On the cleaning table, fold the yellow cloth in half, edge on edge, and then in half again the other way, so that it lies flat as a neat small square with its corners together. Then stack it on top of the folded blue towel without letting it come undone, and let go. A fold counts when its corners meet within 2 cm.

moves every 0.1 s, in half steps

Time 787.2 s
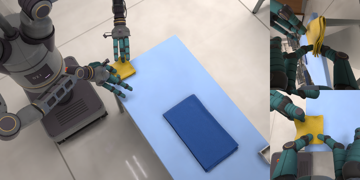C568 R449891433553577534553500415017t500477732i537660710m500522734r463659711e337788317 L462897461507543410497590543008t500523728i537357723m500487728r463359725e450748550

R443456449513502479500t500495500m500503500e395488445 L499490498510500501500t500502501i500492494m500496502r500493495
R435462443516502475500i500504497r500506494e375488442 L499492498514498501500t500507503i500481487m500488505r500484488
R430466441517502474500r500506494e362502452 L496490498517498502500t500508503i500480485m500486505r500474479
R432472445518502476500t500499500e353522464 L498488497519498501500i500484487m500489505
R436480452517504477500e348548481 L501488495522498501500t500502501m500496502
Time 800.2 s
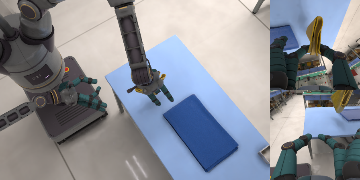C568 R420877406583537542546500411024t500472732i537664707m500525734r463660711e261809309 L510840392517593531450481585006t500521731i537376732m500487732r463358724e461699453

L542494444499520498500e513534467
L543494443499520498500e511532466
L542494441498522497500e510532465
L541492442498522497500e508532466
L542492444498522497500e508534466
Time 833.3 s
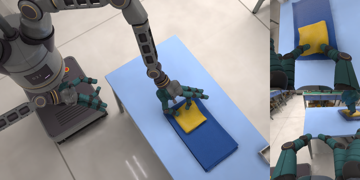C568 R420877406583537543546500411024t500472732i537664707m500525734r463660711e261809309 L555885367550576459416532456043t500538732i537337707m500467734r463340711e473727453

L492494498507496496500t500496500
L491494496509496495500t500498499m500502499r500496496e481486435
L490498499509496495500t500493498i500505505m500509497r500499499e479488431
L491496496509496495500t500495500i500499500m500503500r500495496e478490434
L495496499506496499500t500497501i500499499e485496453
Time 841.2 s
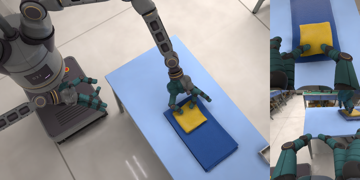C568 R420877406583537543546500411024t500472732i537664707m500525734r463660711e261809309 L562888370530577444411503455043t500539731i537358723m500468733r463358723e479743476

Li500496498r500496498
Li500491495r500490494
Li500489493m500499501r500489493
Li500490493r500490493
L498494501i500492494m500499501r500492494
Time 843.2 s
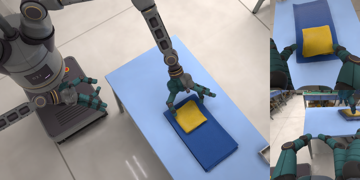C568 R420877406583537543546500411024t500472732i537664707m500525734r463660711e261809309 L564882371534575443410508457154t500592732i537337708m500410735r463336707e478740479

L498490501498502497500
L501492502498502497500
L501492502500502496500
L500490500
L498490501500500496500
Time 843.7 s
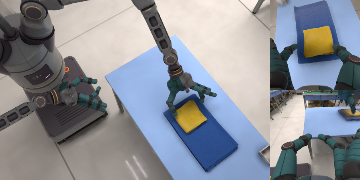C568 R420877406583537543546500411024t500472732i537664707m500525734r463660711e261809309 L564881371535574443410510458154t500593732i537337708m500410735r463336707e478740481

L499490503500502496500
L498490501500502496500
L501490502
L500492500498502497500
L501492502499502494500
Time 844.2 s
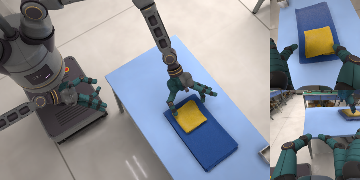C568 R420877406583537543546500411024t500472732i537664707m500525734r463660711e261809309 L565879371537573442410514460154t500593732i537337708m500410735r463336707e478741483

hold
L498496501498502497500
L498500501499502498500
L498502501
L497502499
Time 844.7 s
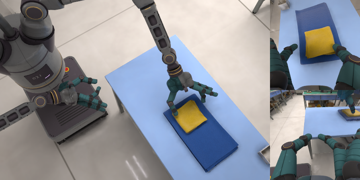C568 R420877406583537543546500411024t500472732i537664707m500525734r463660711e261809309 L566880371538572441409516461154t500593732i537337708m500410735r463336707e478743485

L496502500
hold
L498498501
L498498501
L498500501
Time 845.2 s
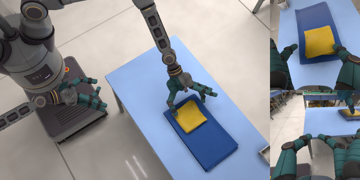C568 R420877406583537543546500411024t500472732i537664707m500525734r463660711e261809309 L565881371538571441409516461154t500593732i537337708m500410735r463336707e478744485

L498498501
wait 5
L498494501
hold
hold
hold
L498502501
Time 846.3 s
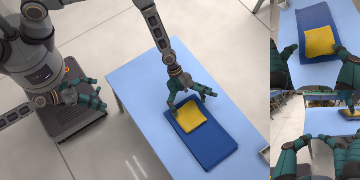C568 R420877406583537543546500411024t500472732i537664707m500525734r463660711e261809309 L566881371538571441409516461154t500593732i537337708m500410735r463336707e478744485

L498510501
L501512502
L502510503
L507504508
L510498510
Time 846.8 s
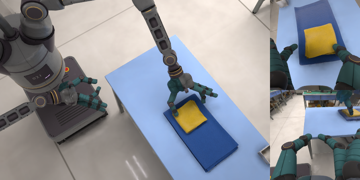C568 R420877406583537543546500411024t500472732i537664707m500525734r463660711e261809309 L567885372538572441409516461154t500593732i537337708m500410735r463336707e478748485

L513494511
L513496511
L512496509
L512494509
L514494508
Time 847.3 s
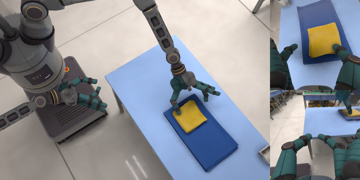C568 R420877406583537543546500411024t500472732i537664707m500525734r463660711e261809309 L571885374538572441409516461154t500593732i537337708m500410735r463336707e478750486

L514494508
L512494509
L513492511
L512492509t500500501
L512494509
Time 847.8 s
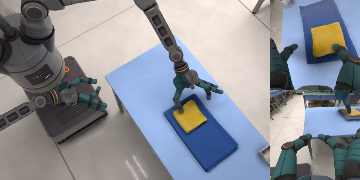C568 R420877406583537543546500411024t500472732i537664707m500525734r463660711e261809309 L576884377538572441409515461155t500593732i537337708m500410735r463336707e479751487

hold
Lt500499500
hold
hold
L503494505
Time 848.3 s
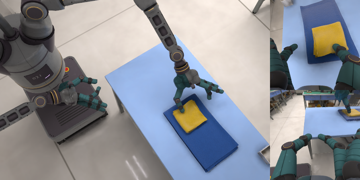C568 R420877406583537543546500411024t500472732i537664707m500525734r463660711e261809309 L576884377538571441409516461154t500593732i537337708m500410735r463336707e479752487

L509494508
L513494511
L512496509
L512496509
L510496510
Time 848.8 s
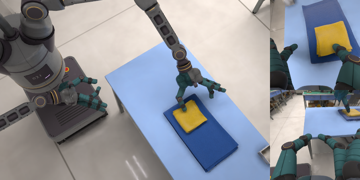C568 R420877406583537543546500411024t500472732i537664707m500525734r463660711e261809309 L580884380538572441409516461154t500593732i537337708m500410735r463336707e479753487

L511494512
L510496510
L512496509
L512496509
L510494510
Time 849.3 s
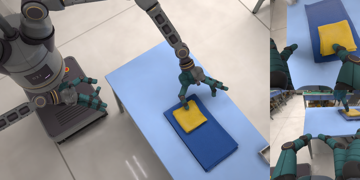C568 R420877406583537543546500411024t500472732i537664707m500525734r463660711e261809309 L584885382537572441409515461154t500593732i537337708m500410735r463336707e479756487

L510494510
L512494509
L511494507
hold
hold
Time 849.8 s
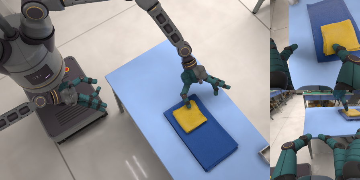C568 R420877406583537543546500411024t500472732i537664707m500525734r463660711e261809309 L587884384538572441409516461154t500593732i537337708m500410735r463336707e479757487

L496496500
hold
L498496501
L505494504
L509494508
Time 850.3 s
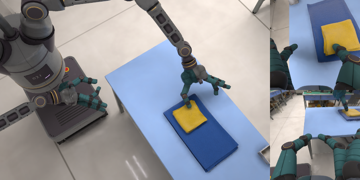C568 R420877406583537543546500411024t500472732i537664707m500525734r463660711e261809309 L587884385538571441409516461154t500593732i537337708m500410735r463336707e479757487

L512494509
L512496509
L512494509
L512494509
L513492511
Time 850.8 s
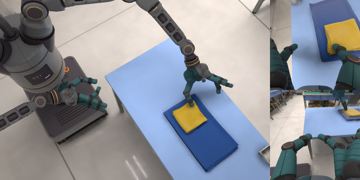C568 R420877406583537543546500411024t500472732i537664707m500525734r463660711e261809309 L592884387538572441409515461154t500593732i537337708m500410735r463336707e479760487

L511490507
L510486506
L506482503
L504480502
L504480502
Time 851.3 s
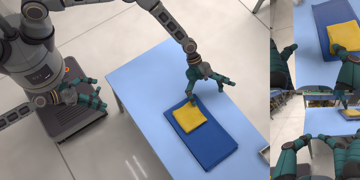C568 R420877406583537543546500411024t500472732i537664707m500525734r463660711e261809309 L594881388538571441409516461154t500593732i537337708m500410735r463336707e479760486

L502486503
hold
hold
hold
L483492491
L468492484
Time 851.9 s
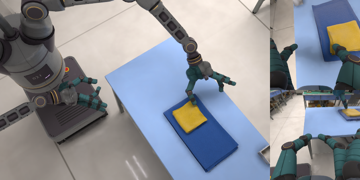C568 R420877406583537543546500411024t500472732i537664707m500525734r463660711e261809309 L594880388538571441409516461154t500593732i537337708m500410735r463336707e479758487

L451490475
L441490469
L438490464
L436492465
L440494467
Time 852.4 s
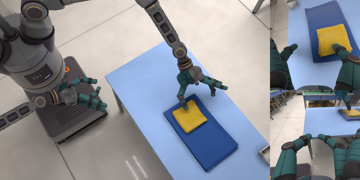C568 R420877406583537543546500411024t500472732i537664707m500525734r463660711e261809309 L580879380539571442410517460154t500593732i537337708m500410735r463336707e478748487

L443496468
L448498470
L452504472
L462508478
L473510485
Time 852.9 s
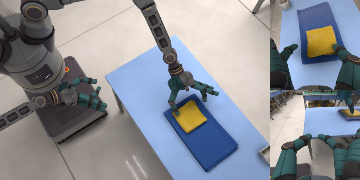C568 R420877406583537543546500411024t500472732i537664707m500525734r463660711e261809309 L567881372539571442410516460154t500593732i537337708m500410735r463336707e478744485

L487512494
L498514501
L506510506
L509504508
L510498510
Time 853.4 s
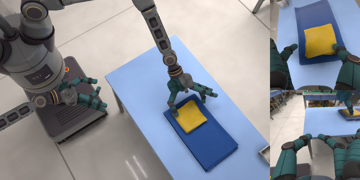C568 R420877406583537543546500411024t500472732i537664707m500525734r463660711e261809309 L567885372538572441409516461154t500593732i537337708m500410735r463336707e478748485

L513496511
L515494510
L513496511
L512496509t500501500
L512494509
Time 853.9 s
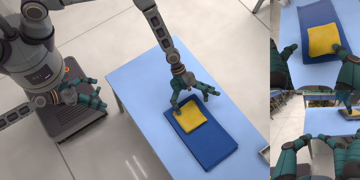C568 R420877406583537543546500411024t500472732i537664707m500525734r463660711e261809309 L571885374538572441409516461154t500593732i537337708m500410735r463336707e478750486

L514494508
L514492508t500500499
L512494509
L512494509
L512494509
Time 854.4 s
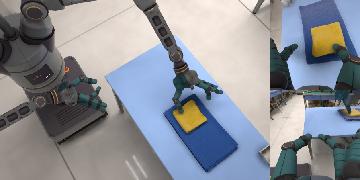C568 R420877406583537543546500411024t500472732i537664707m500525734r463660711e261809309 L575885377538572441409516461155t500593731i537337708m500410735r463336707e479751486

L514492508
L515494510t500500501
L513494511
L512496509
L512494509t500499500
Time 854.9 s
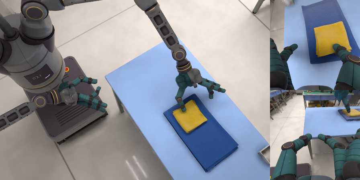C568 R420877406583537543546500411024t500472732i537664707m500525734r463660711e261809309 L579884379537572441409515461155t500594732i537337708m500410735r463336707e479753487

L513494511
L513496511
L512498509
L513496511
L513494511
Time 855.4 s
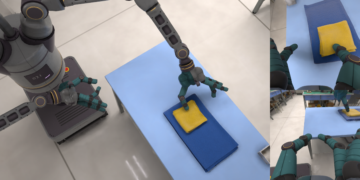C568 R420877406583537543546500411024t500472732i537664707m500525734r463660711e261809309 L584885381537572441409515461154t500593732i537337708m500410735r463336707e479756487

L513494511
L512494509e499520503
L513496511e499522503
L513496511e500516496
L511496507
